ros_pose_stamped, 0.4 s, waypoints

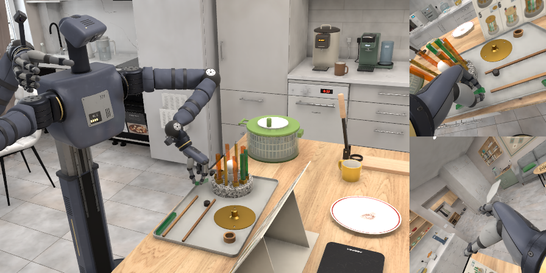R 517 -381 647, 95 29 -13, 30 -95 5, 96, tips 15 -12 123, 21 106 124, 4 106 125, -13 107 122, -28 104 102. L 453 167 64, 8 -21 -98, -93 -37 0, 4, tips 15 -32 124, 16 -58 126, 7 -44 69, -10 -41 61, -21 -40 55. Camera 1409 -892 866, -60 70 -40, 77 63 -6
right_pose: {position: {x: 0.5169, y: -0.3805, z: 0.6472}, orientation: {x: -0.741, y: -0.130, z: -0.653, w: 0.083}}
right_gripper: {position: 0.0960}
right_thumb: {thumb_x: 0.0149, thumb_y: -0.0120, thumb_z: 0.1231}
right_index: {index_x: 0.0211, index_y: 0.1056, index_z: 0.1242}
right_middle: {middle_x: 0.0039, middle_y: 0.1063, middle_z: 0.1253}
right_ring: {ring_x: -0.0125, ring_y: 0.1067, ring_z: 0.1216}
right_little: {little_x: -0.0282, little_y: 0.1044, little_z: 0.1022}
left_pose: {position: {x: 0.4532, y: 0.1666, z: 0.0638}, orientation: {x: 0.823, y: -0.556, z: 0.093, w: 0.062}}
left_gripper: {position: 0.0038}
left_thumb: {thumb_x: 0.0148, thumb_y: -0.0323, thumb_z: 0.1245}
left_index: {index_x: 0.0156, index_y: -0.0584, index_z: 0.1260}
left_middle: {middle_x: 0.0066, middle_y: -0.0437, middle_z: 0.0688}
left_ring: {ring_x: -0.0096, ring_y: -0.0410, ring_z: 0.0605}
left_little: {little_x: -0.0213, little_y: -0.0403, little_z: 0.0549}

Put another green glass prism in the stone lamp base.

right_pose: {position: {x: 0.5171, y: -0.3805, z: 0.6469}, orientation: {x: -0.741, y: -0.130, z: -0.653, w: 0.083}}
left_pose: {position: {x: 0.4540, y: 0.1635, z: 0.1488}, orientation: {x: 0.819, y: -0.557, z: -0.112, w: -0.078}}
left_gripper: {position: 0.0000}
left_thumb: {thumb_x: 0.0168, thumb_y: -0.0375, thumb_z: 0.1234}
left_index: {index_x: 0.0159, index_y: -0.0534, index_z: 0.1244}
left_middle: {middle_x: 0.0066, middle_y: -0.0436, middle_z: 0.0688}
left_ring: {ring_x: -0.0096, ring_y: -0.0413, ring_z: 0.0603}
left_little: {little_x: -0.0206, little_y: -0.0404, little_z: 0.0553}
